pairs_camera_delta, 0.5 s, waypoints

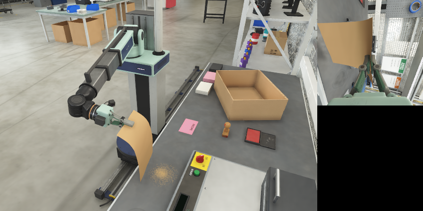R -114 76 845, 94 33 -8, 23 -81 -54, 1. Base. Camera 1558, -1 -84 -55

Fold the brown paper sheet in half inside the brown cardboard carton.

position x=+29 y=-65 z=-102 rotation rx=+3.1 ry=-27.5 rz=+10.1 grip=-1
